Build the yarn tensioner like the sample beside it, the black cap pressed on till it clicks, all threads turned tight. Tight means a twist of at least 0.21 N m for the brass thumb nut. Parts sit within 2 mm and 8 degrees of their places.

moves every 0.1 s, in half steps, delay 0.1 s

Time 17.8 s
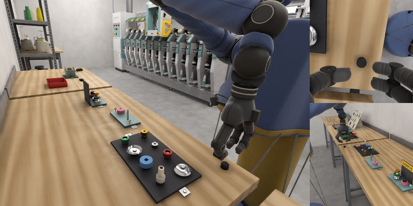C521 R554579355500600500580500560034t500471659i515528661m485528660e502457443

hold
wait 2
R500500503
hold
R502498501
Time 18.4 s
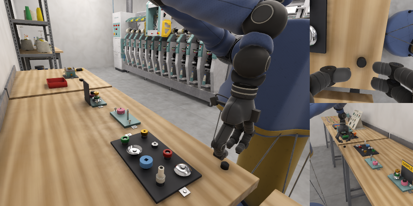C521 R554580355500600500580500560034t500471659i515528661m485528660e502457443

hold
hold
R501522498t500504500i500495500m500495500
R501546498t500505500
R501548498i500495500m500495500
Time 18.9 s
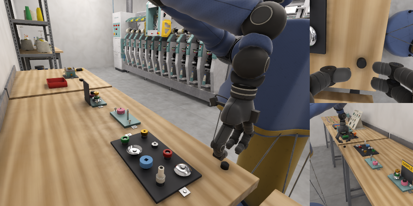C521 R554581355500600500580500560033t500472659i515527661m485527660e501459442

R502536501t500500499i500498499m500498499
R502522501t500505497i500494497m500495497
R503512500t500499499i500498499m500498499
R502506501t500504499i500495499m500495499
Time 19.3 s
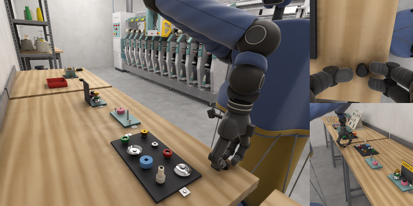C521 R554590355500600500580500560023t500476657i515522659m485522659e500464440

Rt500499502i500502502m500502502
R502498501
Ri500503501m500503501
Rt500504500i500496500m500496500
